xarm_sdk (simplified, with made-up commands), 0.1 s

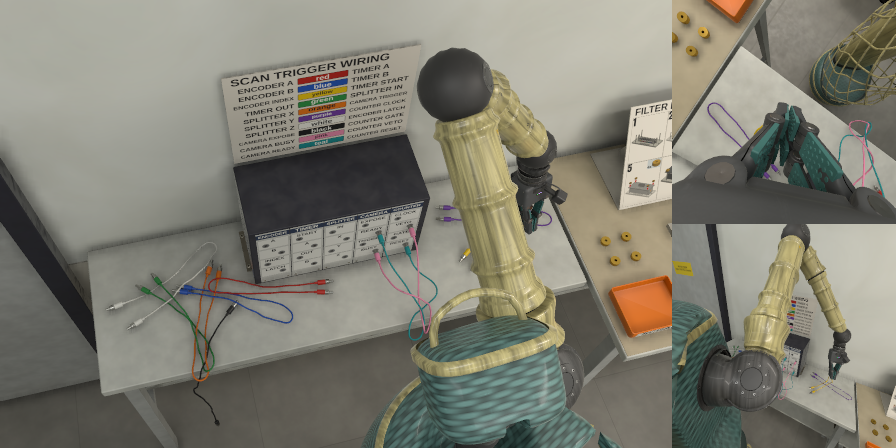R 344 -594 230, -25 5 -97, 13 99 1, 2. Base. Camera 11 339 1729, 36 -34 -87, -65 -76 3
arm.set_servo_cartesian([343.8, -594.2, 230.5, 179.1, -15.0, 172.8])
arm.set_gripper_position(18)
base.move(0.0, 0.0, 0.0)

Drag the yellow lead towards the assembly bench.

arm.set_servo_cartesian([325.1, -629.0, 181.0, 179.6, -14.6, 172.9])
arm.set_gripper_position(1)
base.move(0.1, 0.0, 0.0)
